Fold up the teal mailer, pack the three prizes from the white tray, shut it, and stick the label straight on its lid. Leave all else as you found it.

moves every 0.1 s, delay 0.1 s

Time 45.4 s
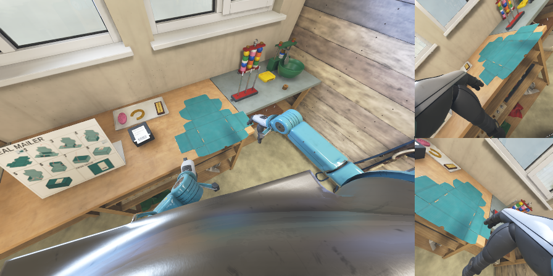C557 R560639353500600500473500596096t515488623i521606624m504606625e605590267 L484646299500600500527500404096t515512623i521394624m504394625e440607223 E485557

hold
R489497502500499499500 L485496503499499500500
R472492504499496499500 L461489508498498500500
R459489506498495498500 L443484512498498500500
R455488507498495498500 L438482513497498500500
R456488507498495498500 L439482513497498501500e462491506
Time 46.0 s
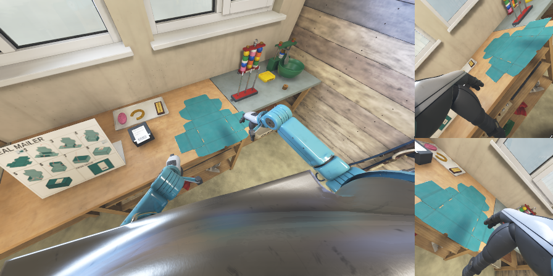C557 R548636354502600498468502595096t515488623i521606624m504606625e599592273 L467641302500600498529498404096t515512623i521394624m504394625e432607223 E485557

R458488506498494498500 L441482512497498501500e462489507
R458488506498494498500 L440482512498498501500e463488506
R457488506498494498500 L440482512498497500500e466487506
R456487507498495498500 L439482513497497500500
R457488507498495498500 L440482513497497501500
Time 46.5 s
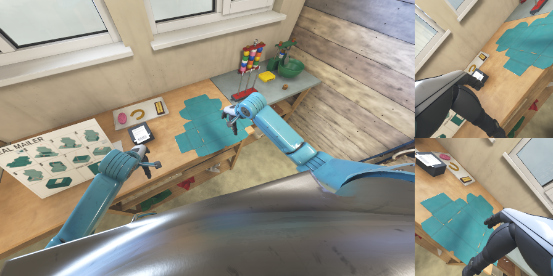C557 R526629358507600495459507591096t515488623i521606624m504606625e584595286 L436632308500600493533493406096t515512623i521394624m504394625e413601225 E485557

R457488506498495499500 L440483512497498501500
R457488506499494499500 L440483512497498501500
R468491505499496499500 L455487509498498500500
R485496502500498499500 L479494504
hold
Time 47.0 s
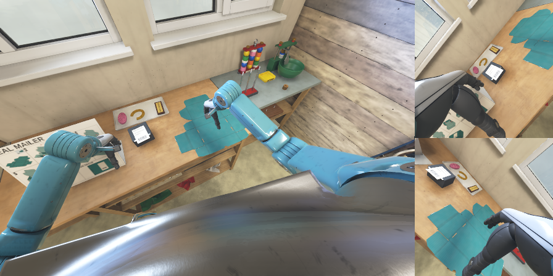C557 R507624360510599493452511587096t515488623i521606624m504606625e567592296 L408624314500599488537489408096t515512623i521394624m504394625e399592229 E485557

L502499500
R501500500
B501499500
B504495500
B509487500
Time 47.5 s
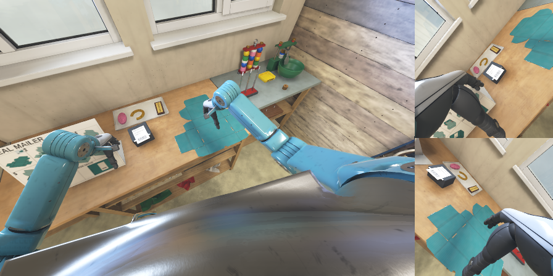C557 R506624360510599494452510587096t515488623i521606624m504606625e566592297 L408624314500599488537489408096t515512623i521394624m504394625e398592229 E485557

B516478500
B522469500
B528462500
B532457501
B535453501
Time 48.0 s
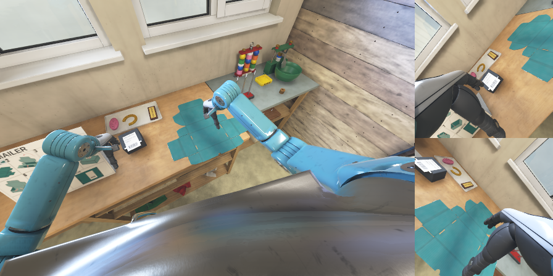C557 R506624360510599494452510587096t515488623i521606624m504606625e564592295 L408624314500599488537489408096t515512623i521394624m504394625e397592227 E485557

B537449500
B538447500
B538447500
B537449501
B535452501
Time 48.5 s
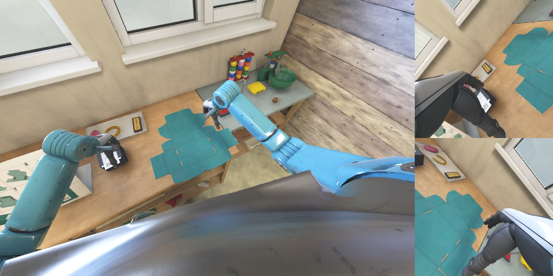C557 R506624360510599493452510587096t515488623i521606624m504606625e564592294 L408623314499599488537489408096t515512623i521394624m504394625e396592226 E485557

B532456500
B528462500
B523469500
B518476500
B512484500
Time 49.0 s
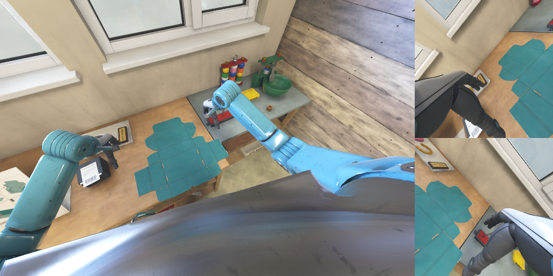C557 R506624360510599493452511587096t515488623i521606624m504606625e565592295 L408624314499599488537489408096t515512623i521394624m504394625e397592227 E485557

hold
hold
hold
hold
hold
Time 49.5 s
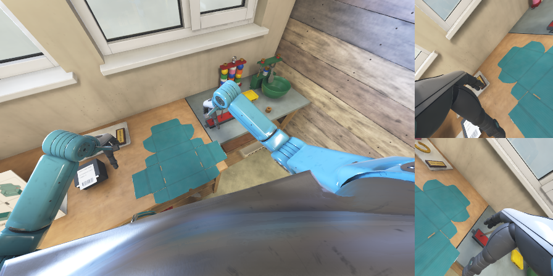C557 R506623361510599494452510587096t515488623i521606624m504606625e567592297 L408624314500599488537489408096t515512623i521394624m504394625e399592230 E485557

hold
hold
hold
hold
hold
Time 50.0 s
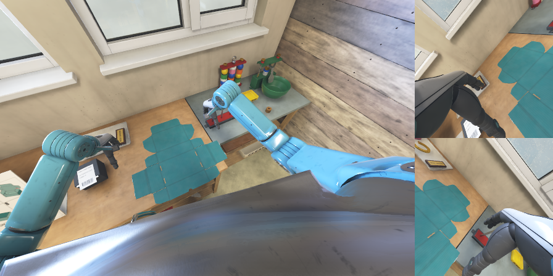C557 R506624360510599494452510587096t515488623i521606624m504606625e566592297 L408624314500599488537489408096t515512623i521394624m504394625e398592229 E485557

hold
R500502500 L500502500
R500507500e499508499 L500507500e502509500
R500514500e498516499 L500514500e503517500
R500520500e498522499 L500520500e503523500
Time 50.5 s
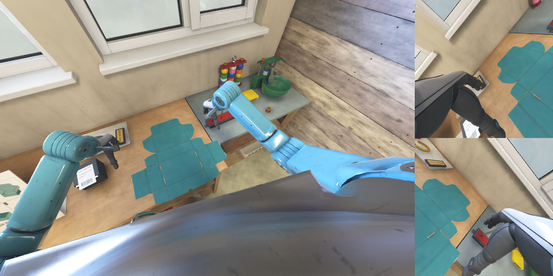C557 R506624360510599494452510587096t515488623i521606624m504606625e566592297 L408624314500599488537489408096t515512623i521394624m504394625e399591229 E485557

R500524500e498524498 L500524500e503524499
R500527500e499525498 L500527500e504525499
R500526500e499524498 L500526500e503525499
R500523500e499523499 L500523500e502524500
R500521500e499523500 L500521500e501523500
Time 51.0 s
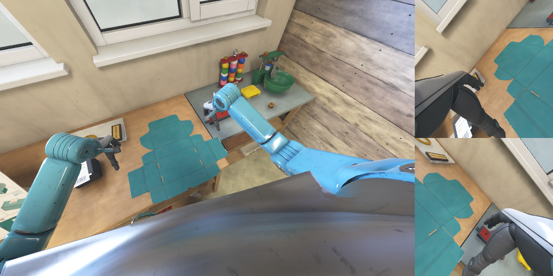C557 R507626360510599493452511587096t515488623i521606624m504606625e565593295 L408626313500599488537489408096t515512623i521394624m504394625e401593228 E485557

R500521500e499523500 L500521500e501523500
R500522500e499523500 L500522500e501523500
R500521500e499522501 L500520500e501523501
R500520500e499522501 L500520500e501523501
R500520500e499522501 L500521500e501523501
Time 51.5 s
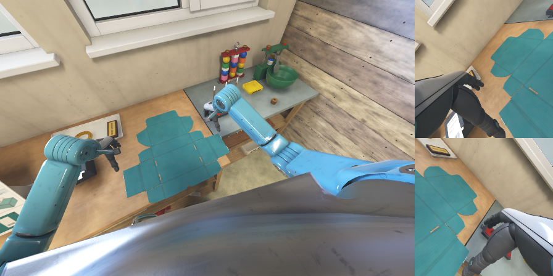C557 R507626358510599493452511587096t515488623i521606624m504606625e565593293 L409625312500599488537489408096t515512623i521394624m504394625e402594227 E485557

R499522500e499523500 L500523500e501523500
R500521500e499523501 L500521500e501523501
R500521500e499523501 L500521500e501523501
R500521500e499523501 L500521500e501523501
R500521500e499523500 L500521500e501523501
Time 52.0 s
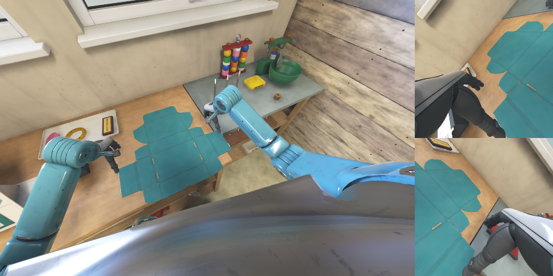C557 R507625357510599494452510587096t515488623i521606624m504606625e566594292 L409625310500599488537489408096t515512623i521394624m504394625e403594225 E485557

R500518500e499523501 L500518500e501523501
R500513500e499520502 L500513500e501521503
R500506500e499512502 Le501513502
Re499504500 L500501500
hold
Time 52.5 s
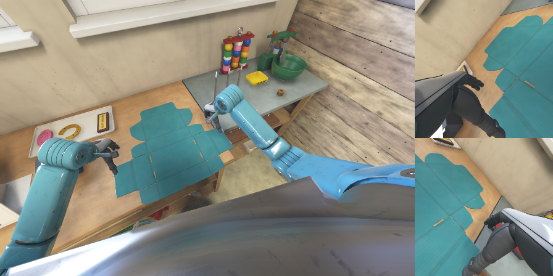C557 R508623355510599494452510587096t515488623i521606624m504606625e566596290 L410623308500599488537489408096t515512623i521394624m504394625e404596224 E485557

hold
hold
hold
R502515500 L502516499
R504528499 L504529498
R504523499499500500500 L504523498
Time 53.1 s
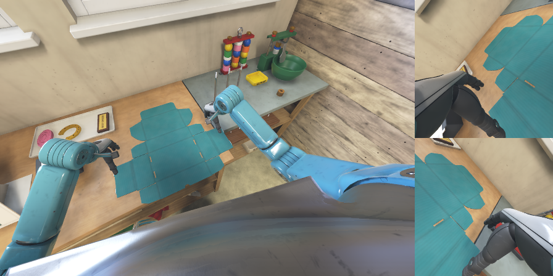C557 R508625355510599494452510587096t515488623i521606624m504606625e566596290 L410625308500599488537489408096t515512623i521394624m504394625e404596223 E485557

R502509500 L502508499
L500501500
hold
hold
R500513499 L501513500
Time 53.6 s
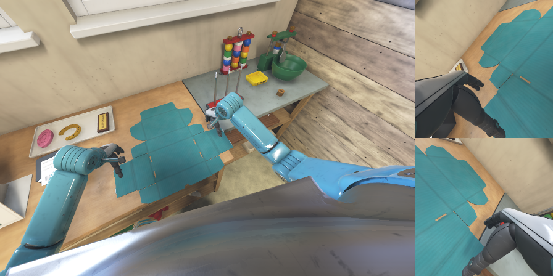C557 R509631355510599493452511587096t515488623i521606624m504606625e567597288 L411631308500599488537489408096t515512623i521394624m504394625e406598221 E485557

R499525498 L503525500
R499527497 L503527499
R500520499 L501520499
R500515500 L500515500
R500512500 L500512500
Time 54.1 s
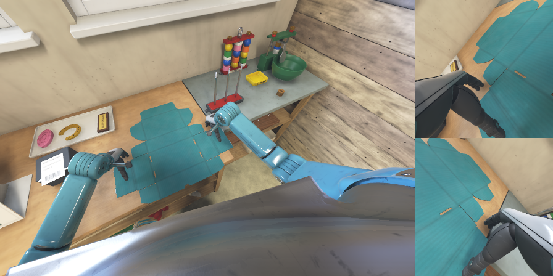C557 R509641354510599493452511587096t515488623i521606624m504606625e566599285 L412641308500599488537489408096t515512623i521394624m504394625e408599219 E485557

R500510500 L500511500
R501511499 L500512499
R501511499
Lm500497501
Rm500502501
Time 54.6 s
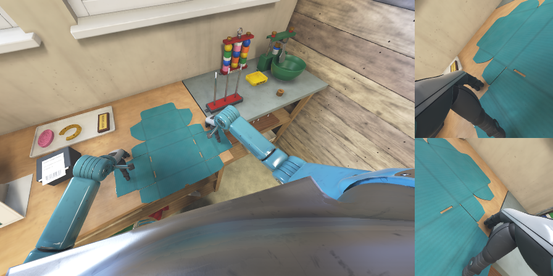C557 R508644355508600496452508587096t515488623i521606624m504605624e566599285 L411644309498600491537493407096t515512623i521394624m504395624e409600219 E485557

hold
Lm501496502
R500507497m501503502 L503507498
R498503491 L508503496
R497501488m501503502 L511502495m501496501
R496502489 L510502496
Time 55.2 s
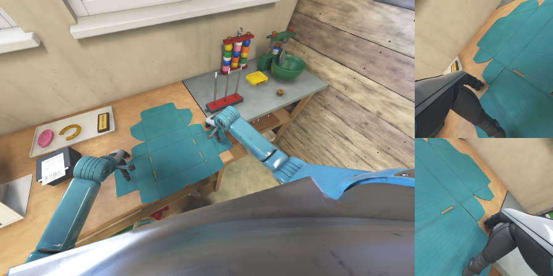C557 R508643354509600496452508587096t515488623i521606624m503608625e567600284 L413643308498600491537493408096t515512623i521394624m503392626e410600218 E485557

R500502489497499499500m502498501 L511503493
R506503487m503495501 L513503487498500499500m502504501
R512503484498499499500m502494501 L515503481498499499500m502506501
R516503481498498499500m501493501 L518503477m502507501
R517503478m500493500 L520503474498499499500m501508501
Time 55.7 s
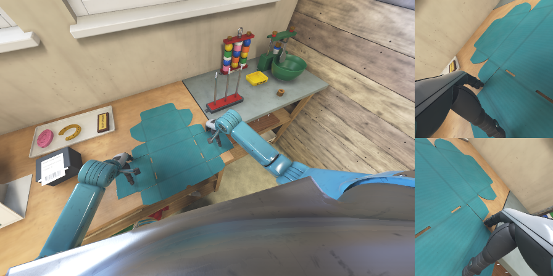C557 R510643347509599495451509587096t515488623i521606624m505611625e570601279 L418643303498599490538491408096t515512623i521394624m504388625e412601214 E485557

R519503477498499499500m500493500 L520503473m501508501
R519503477498499499500m500493500 L520503472497499499500m500508501
R518503478 L520502473497499499500
R516502480498499499500m499496501 L519503475498499499500
R515502482498499499500m499497501 L517503478498498499500i500501501
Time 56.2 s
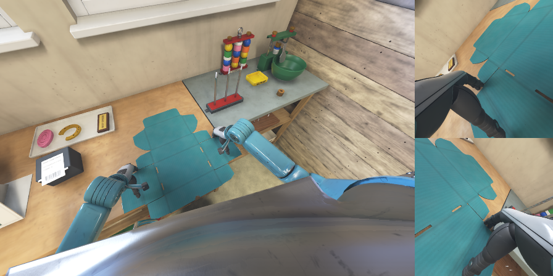C557 R518643336509599495449509585096t515488623i521606624m505605625e580602271 L428643290499599490540491409096t515512623i521393624m505394625e417601203 E485557

R511502489i500499500 L511502485498499499500
R505500500m499498501 L501500495
R502494507 L493494502
R501485508 L491485504m499502500
R501482505m500502500 L494483502m499498500e491498508
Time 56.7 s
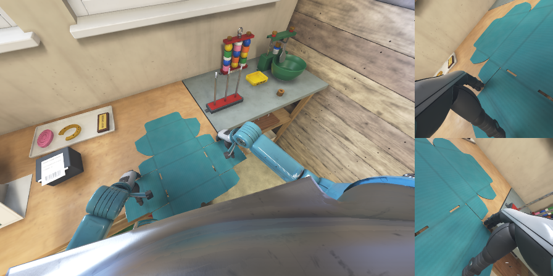C557 R523642333510599494448511585096t515488623i521605624m504603626e585601268 L431642285499599489541490409096t515512623i521396625m505397626e418600199 E485557

R501489502m500503499 L498490500m499497499
L499497500i500498499m500496499
hold
Lm500499500
R498500498501498500500 L498499502501500498500t500497501i500501500m500504500
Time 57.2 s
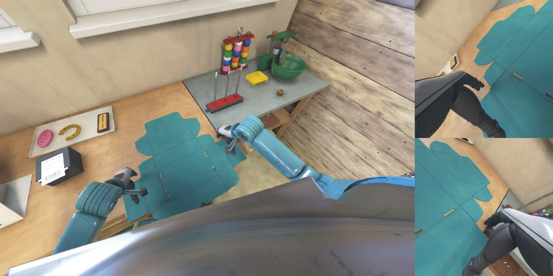C557 R523637334510599493448511585096t515488623i521605624m504606625e585600271 L430637285500599488541489409096t515512623i521397625m504394625e416600200 E485557

R489500487507489498500 L485493513507500488500t500492501i500506500m500510500
R479499474514479495500 L470486525514499476500t500489501i500509499m500513500
R474499466517473494500 L462482531519498470500t500489500i500507499m500513500
R473499465517472494500 L461482532520498469500t500488500i500508499m500513500
R474500466517473495500 L464485532520498469500t500487500i500511500m500512500
